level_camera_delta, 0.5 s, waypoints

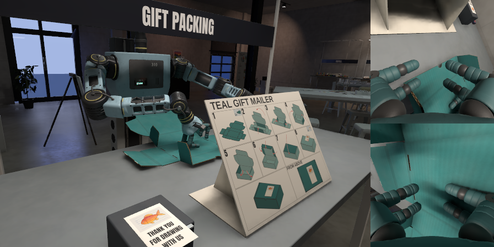R 77 334 940, 45 83 34, -65 56 -51, 39, tips 19 -28 112, 19 27 111, -19 27 111, -19 -27 111. L 199 274 833, -30 58 -76, -81 -58 -12, 39, tips 19 27 112, 19 -28 112, -19 -28 112, -19 27 112. Base. Camera 349, 1 26 97, 100 -3 0

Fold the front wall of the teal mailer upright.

R499508500501500499505t500500500i500511504m500516506r500500501 L475477531517500513500t500499500i500500500m500500499r500501500 B500500500
